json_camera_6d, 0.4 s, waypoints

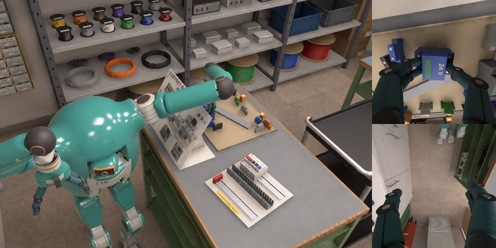R -358 215 987, -2 74 67, 83 -37 43, 126, tips 0 -75 146, 12 74 147, -12 74 147. L 117 -89 1808, -2 74 67, -28 -65 71, 47, tips 0 32 145, 12 -32 147, -12 -31 146. Base. Camera 1215, 2 -74 -67
{"right": {"position": [-0.358, 0.215, 0.987], "rotation": [-0.564, -0.562, 0.605, 0.825, -0.366, 0.430], "gripper": 0.126, "thumb": [0.000, -0.075, 0.146], "index": [0.012, 0.074, 0.147], "middle": [-0.012, 0.074, 0.147]}, "left": {"position": [0.117, -0.089, 1.808], "rotation": [-0.961, 0.173, -0.217, -0.277, -0.651, 0.706], "gripper": 0.047, "thumb": [0.000, 0.032, 0.145], "index": [0.012, -0.032, 0.147], "middle": [-0.012, -0.031, 0.146]}, "base": [0.000, 0.000, 0.000]}

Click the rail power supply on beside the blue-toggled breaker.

{"right": {"position": [-0.358, 0.215, 0.987], "rotation": [-0.564, -0.563, 0.604, 0.826, -0.366, 0.429], "gripper": 0.126, "thumb": [0.000, -0.075, 0.146], "index": [0.012, 0.074, 0.147], "middle": [-0.012, 0.074, 0.147]}, "left": {"position": [0.117, -0.089, 1.808], "rotation": [-0.964, 0.162, -0.212, -0.265, -0.655, 0.708], "gripper": 0.024, "thumb": [0.000, 0.005, 0.136], "index": [0.012, -0.010, 0.141], "middle": [-0.012, -0.010, 0.141]}, "base": [0.000, 0.000, 0.000]}
